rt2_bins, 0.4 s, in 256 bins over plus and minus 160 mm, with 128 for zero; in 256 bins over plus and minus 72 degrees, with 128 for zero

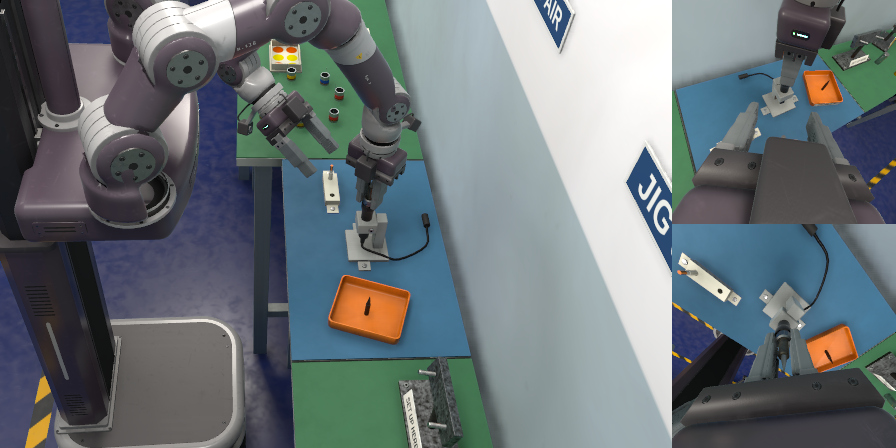R 461 -52 142, 0 0 -100, 76 -64 0, 21. L 371 17 179, 66 -48 -58, -59 -81 0, 70. Base. Camera 216 -978 1077, 14 67 -73, 99 -11 9

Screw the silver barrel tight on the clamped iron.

0 128 128 128 128 128 152 158 128 128 128 128 128 128 64 128 128 128
